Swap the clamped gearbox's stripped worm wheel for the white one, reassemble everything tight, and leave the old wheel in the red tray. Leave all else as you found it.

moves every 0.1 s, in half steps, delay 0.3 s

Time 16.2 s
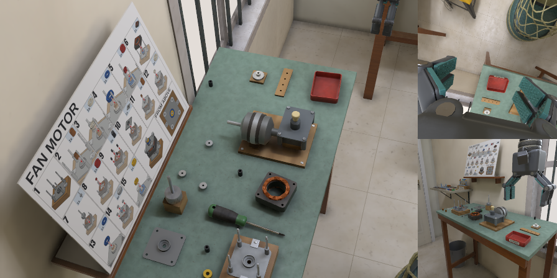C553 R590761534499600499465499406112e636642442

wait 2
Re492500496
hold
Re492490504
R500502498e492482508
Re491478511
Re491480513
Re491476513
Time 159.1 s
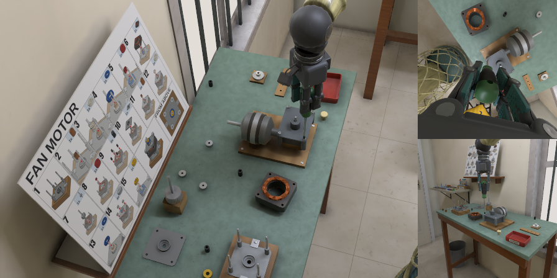C553 R531756467499600500454500589030e603676561

R500494500500582498500e502486498
R500498502500600500500e502484496
R500498502502602500500
R500498502502600500500e502484496
R500498500500600500500
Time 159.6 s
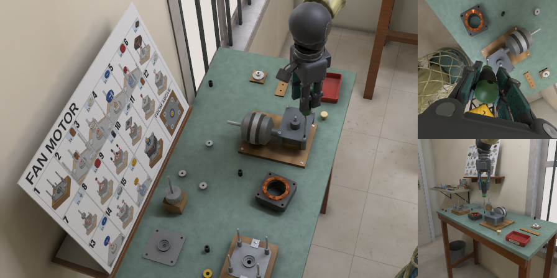C553 R531754467500600499477501597030e604676561

R500498500500600500500e504484498
R500498502500600500500
R502500502502602500500e502480494
R502498500502600500500
R502498500500600500500e502480492
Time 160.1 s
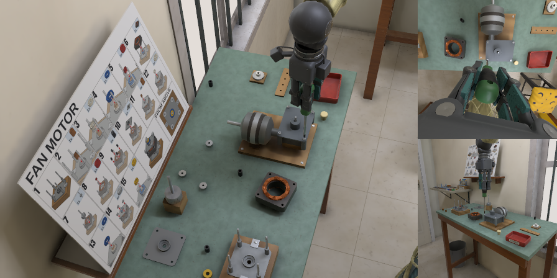C553 R531754468499600499566501575030e604671560

R502498500500602500500e502482494
R504500500500602500500
R502498498500602500500e502478492
R502498498500600500500
R502498498502600500500e499478490
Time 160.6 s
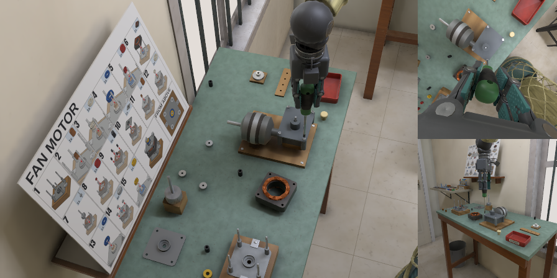C553 R532754468499600500600501490030e605665558

R502500498500600498500
R502500498500602500500e499476488
R502498498502602500500
R502498496500602500500e499472484
R500498496500604500500e499474484
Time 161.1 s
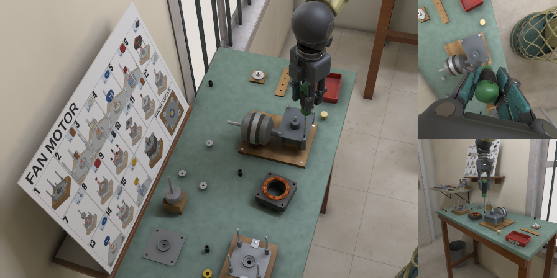C553 R532754468500600500550500413030e605659556

R500500498500606500500e499472482
R500500498500606500500e499468480
R500500496500606500500e497468476
R498502496502596500500
R498508498500556500500e495486486
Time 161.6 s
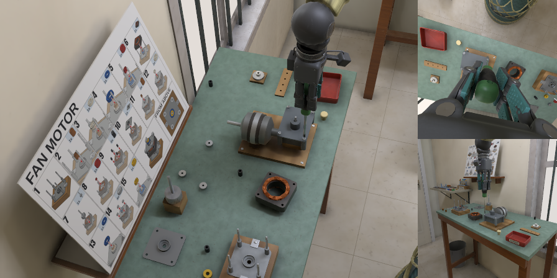C553 R533755467500600500456500410030e605651551

R500510498500518500500e496504498
R502508502
R500502500500500500500
R500502500
hold
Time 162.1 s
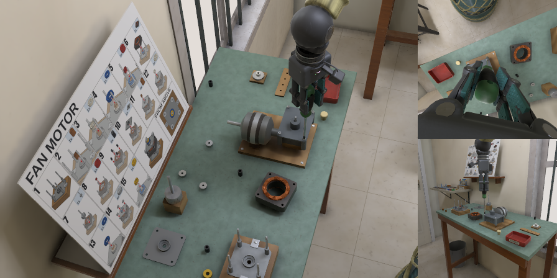C553 R532756466500600500415500447031e604646547

R500502500500490500500
R502504502500452500500e499518512
R502504502500412500500e501532522
R502504502500396500500
R500504502500394498500e499536522
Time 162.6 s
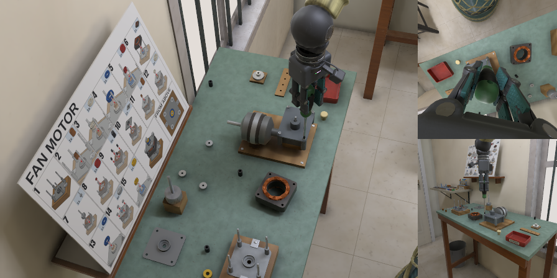C553 R532756467500600500419500442030e604646547

R500504502500392500500
R500504504498392500500e501534520
R500504504500394500500e499536518
R500504502500396500500
R498504502500396500500e499530512
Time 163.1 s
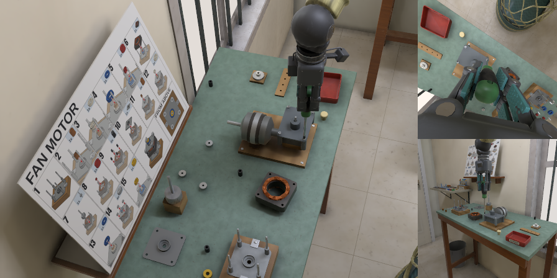C553 R533756467500600500502500400030e604654552

R498504500500396500500
R498504500500396500500e497528510
R498504500500398500500
R498504500500398500500e499528510
R498504500500396500500
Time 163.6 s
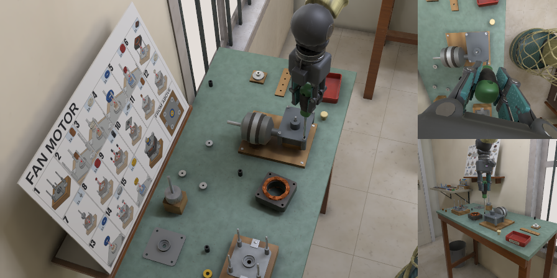C553 R532756468499600500583500444030e604661556

R498504500498396500500e498526508
R498504500498398500500e499528510
R498504498500398500500
R498504496500398500500e496522506
R500504496500396500500
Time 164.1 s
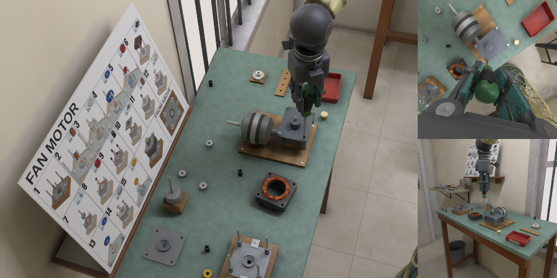C553 R532756468499600500594501535030e604667559

R500504498498396500500e498524506
R500504498498396500500e498524506
R502504498500398500500e498524506
R502504496500398500500
R502504498500396500500e498518504
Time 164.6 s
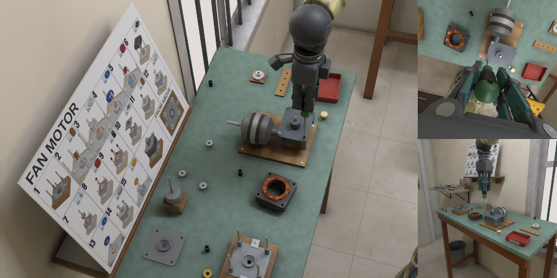C553 R531756468499600499525501597030e603672560

R502502498500406500500
R502496500500442500500
R500488500500490500500e502502502
R500488500500544498500e502494500
R498494500500582498500e500486496
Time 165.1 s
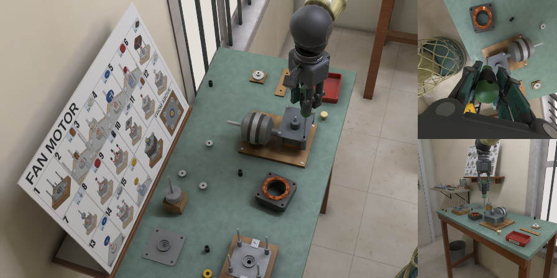C553 R531756467499600499442500581030e603676561

R498496500502596500500
R500498502502600500500e502482496
R502498502500602500500
R500500502500602500500e504482496
R500498502502602500500e502484496
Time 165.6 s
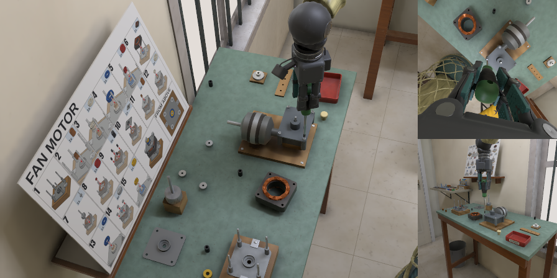C553 R531754467500600500495500600030e603673560

R502498500502600500500
R502498500502600500500e502480494
R502500500500602500500
R502500500500600500500e502482494
R502498500502600500500
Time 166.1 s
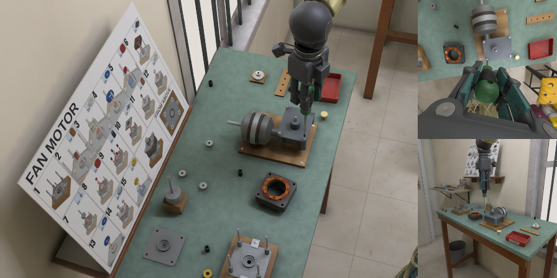C553 R531754468499600500579501562030e604668559

R502498500502600500500e502478492
R502498498500602500500
R502498498500602500500e504478494
R504498500500602500500
R502500498500604500500e501476488
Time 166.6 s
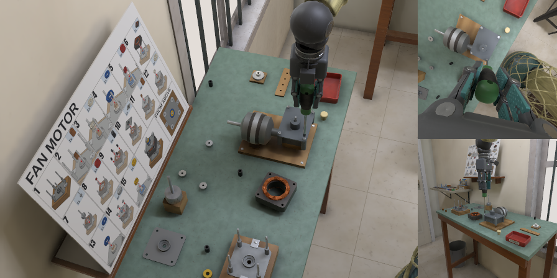C553 R532754468500600500596500472030e605663557

R502498496502604500500e499474486
R502500496502604500500
R500498498500606500500e501468484
R500498498500606500500e499474484
R500498498500604500500
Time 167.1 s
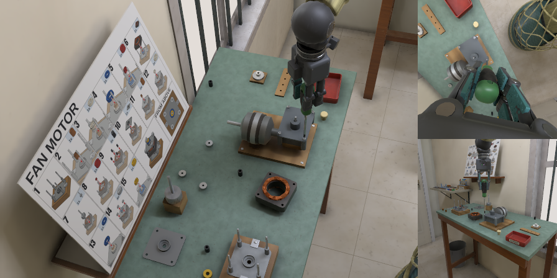C553 R533754467500600500531500405030e605656554

R500500496500606500500e499466478
R500500496500606500500e499470478
R500504496500592500500
R498508498500552500500e495486484
R500512500500516500500e494504496
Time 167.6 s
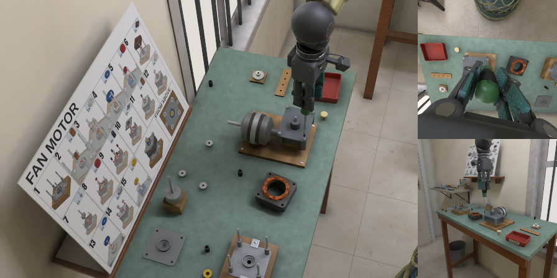C553 R533754467500600499437499422030e605647549

Re496504500
R500502500500500500500
hold
hold
R502504500500456500500e499520512
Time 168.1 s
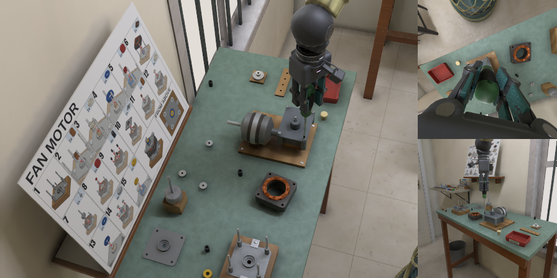C553 R532756467500600499415499447030e604643546

R502504502500410500500e499536522
R502504504500394500500e501540526
R500504504498394498500
R500504502500394498500e499534520
R500504502500394500500
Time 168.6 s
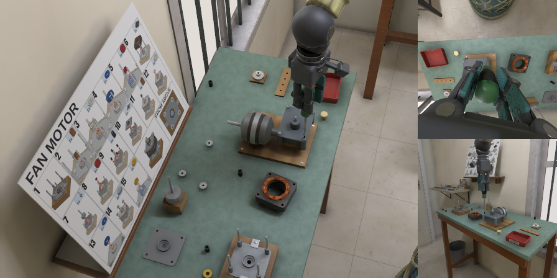C553 R533756467500600500444500417030e604646548

R500504502500394500500e499534518
R500504502500392500500
R498504502500394500500e499532516
R498504502500394500500
R498504502500398500500e499530514
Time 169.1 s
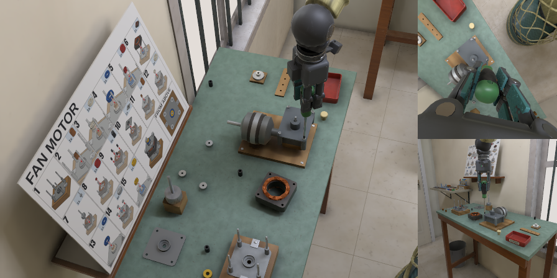C553 R533756467500600500538500408030e604655553

R498504500500396500500
R496504500500396500500e499528512
R496504500500398500500
R498504500498400500500e501526510
R498504498498398500500e499528510
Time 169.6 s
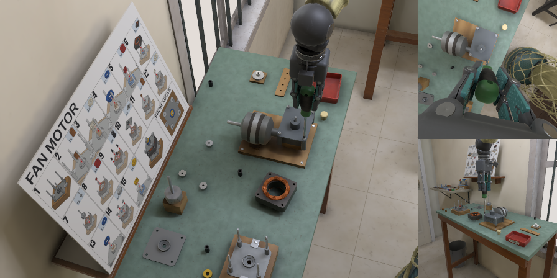C553 R532756468499600500598501480030e604662557

R500504498500396500500
R500504498500396500500e498524508
R500504498500398500500
R500504498498398500500e498524506
R500504498500396498500
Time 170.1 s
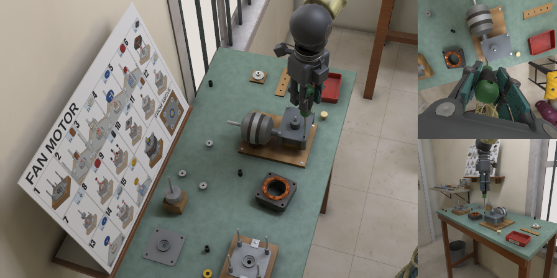C553 R531756468499600500574501568030e604667559

R500504496500398500500e496522504
R502504496500396500500
R502504498500396500500e498522506
R502502498498406498500
R500496500500444498500
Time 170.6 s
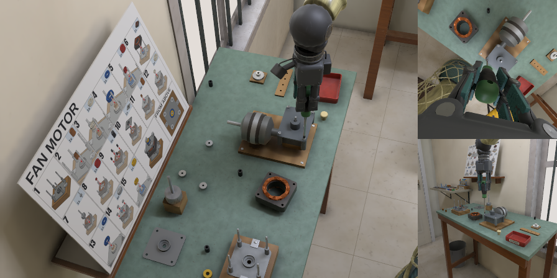C553 R531756467499600500488500599030e603673560

R500488500500490500500
R500488500500544500500e502492498
R500492500500582500500e502490498
R500498502500598500500e502486496
R500498502500600500500
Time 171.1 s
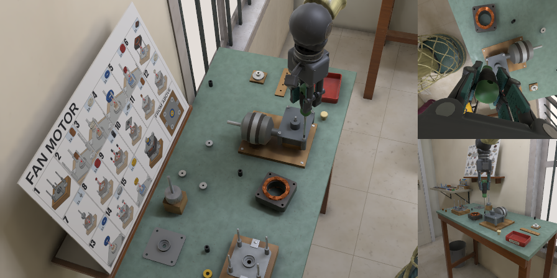C553 R531754467499600499445500583030e604675561

R500498500502600500500e500482494
R500498500502602500500
R500500502500602500500e502482494
R502498502500600500500e504482496
R502498502500602500500
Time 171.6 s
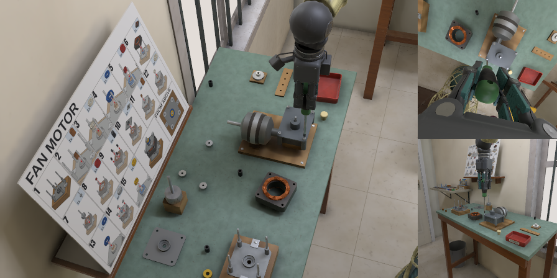C553 R531754467499600500533500595030e604670560

R502498500500602500500e502480492
R502500498502600500500
R502500500502600500500e500480492
R502498500500600500500
R502498500500602500500e504478494
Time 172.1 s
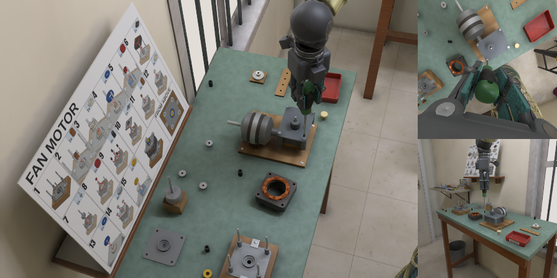C553 R532754468499600500596501528030e605665558

R504498500500604500500
R502500498500604500500e501474488
R502498496500606500500e499474486
R502500496500604500500
R502498498500604500500e499470480
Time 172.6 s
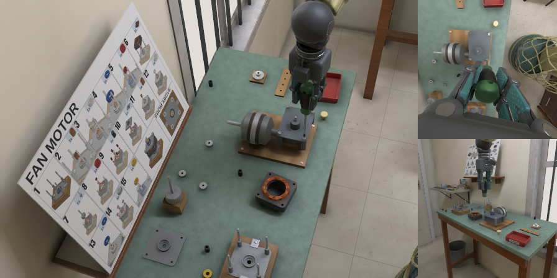C553 R532754468499600500578500437030e605659556

R502498496500606498500e499472482
R500498496500606498500e499470480
R500498498502606500500e499466478
R500500498502606500500
R500502496500606500500e499464474
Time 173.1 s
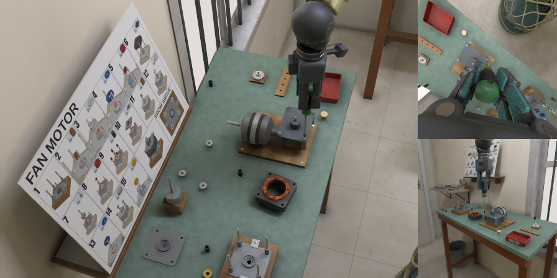C553 R533754467500600499490499400030e605651551

R498504496500590500500
R498508498500548500500e495488488
R500510500e496502498
R500508500500502500500e498506502
hold
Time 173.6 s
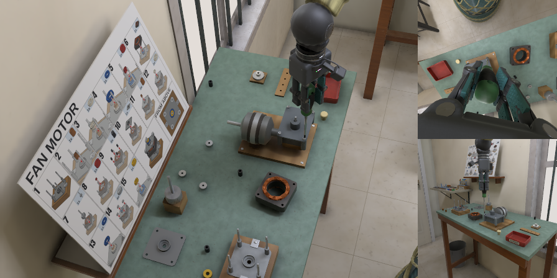C553 R532755466500600499416500445030e604641545

hold
hold
R502502500500454500500e499518514
R502502502500408500500
R502502504498394500500e502540528
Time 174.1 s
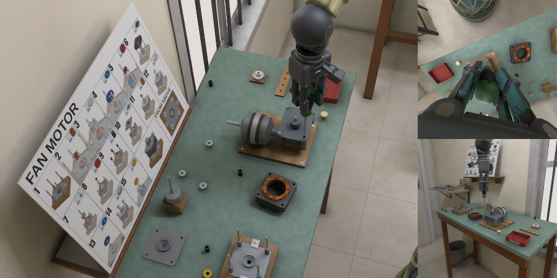C553 R532756466500600499415500448030e604642544

R502502504500396500500e502542528
R500502502500396500500
R500502502500396498500e497534518
R500502502500394500500
R500502502500394500500e501534520
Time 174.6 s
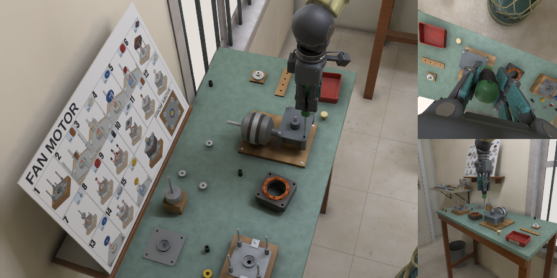C553 R533756467500600500480499402030e604649550

R498502502500396500500
R498502502500396498500e499532516
R496502502500396500500
R498502500500398500500e499528512
R498502500500398500500
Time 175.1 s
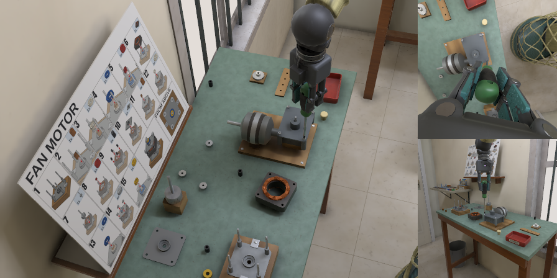C553 R532756468500600500570500429030e604656554

R498504498498396500500e499526510
R498504498498396500500e499528510
R498502498500396500500e499526510
R498502498500398500500
R498504498498398500500e498520506
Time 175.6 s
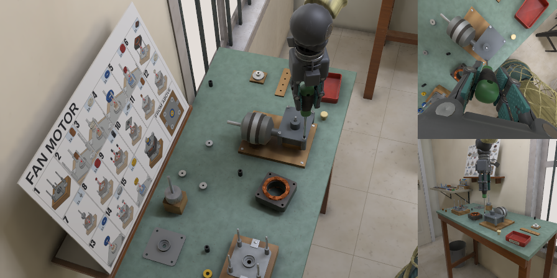C553 R532756468499600500598501518030e604663557

R500504496498396500500e498526508
R500502496500396500500e499528510
R500502496500398500500
R500502498498396500500e500518506
R502500498500406500500
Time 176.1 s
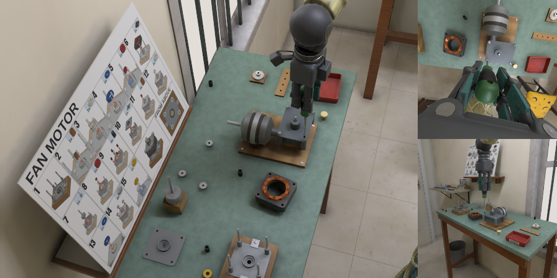C553 R531756468499600500541501591030e604669559

R502490498500444500500e500508502
R500480496
R491474486500502496500
R482478469502510494500
R461496444503520488500e433490446
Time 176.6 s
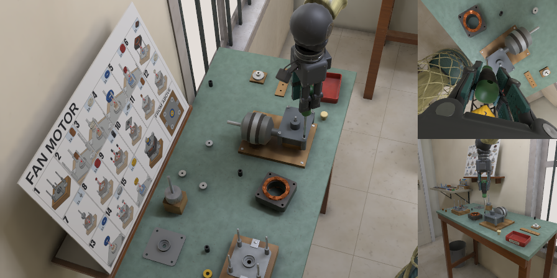C553 R531754467499600499469500595030e604673561

R444514423503528484500e405502423
R435526410501532480500e397512410
R433530406501534478500e400520406
R431530408501534478500e408528405
R431530408499534480500e414532401
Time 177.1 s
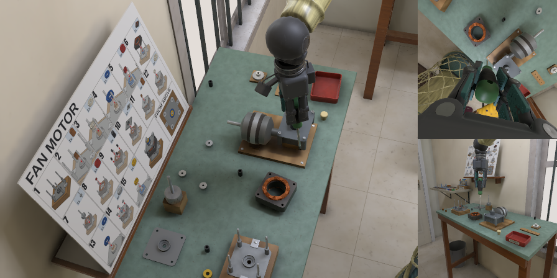C553 R522753454510600500485502599030e590671550

R431530406499534480500e420538398
R433532408501536480500e428546400
R435538414499536480500e439558409
R442546425495532480500e452562423
R459558450495524488500
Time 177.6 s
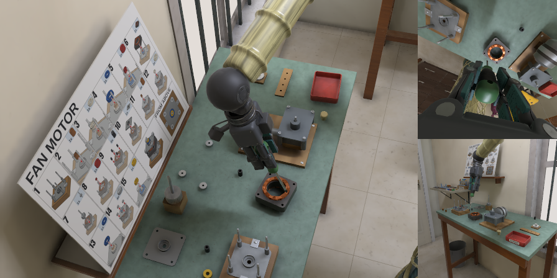C553 R503761429531595493518502598030e565679523

R481562475498514494500
R502554492498506500500
R506544500500502506500
R486538509507500518500e500502502
R461538516512500527500e500494498
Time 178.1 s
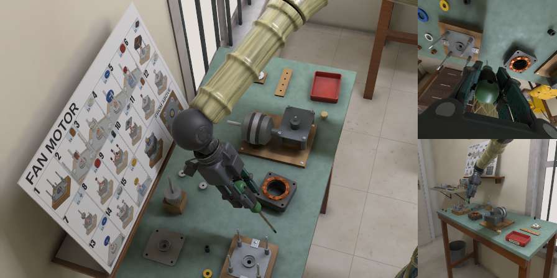C553 R491776414541590483539500592030e553693504

R449550521514500533500
R449562521514498535500
R455566521514498531500
R465564516511500525500e495508488
R475556511507500520500e496514492
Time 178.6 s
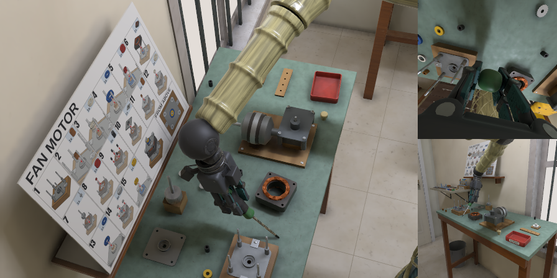C553 R484787417522597490539501592031e552694503

R482548509505500516500e498516498
R488544507505500512500
R492546504505500510500
R494544502505500510500
R494538502505500510500
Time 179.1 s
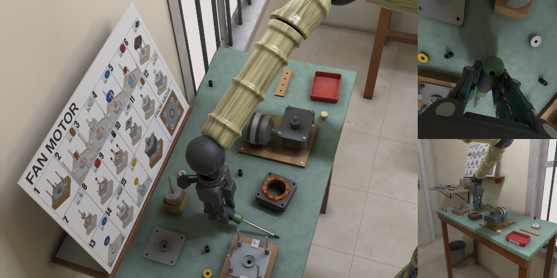C553 R476802421506600497539501592031e551697500

R498520502
R498506502
hold
hold
R500502500500500502521
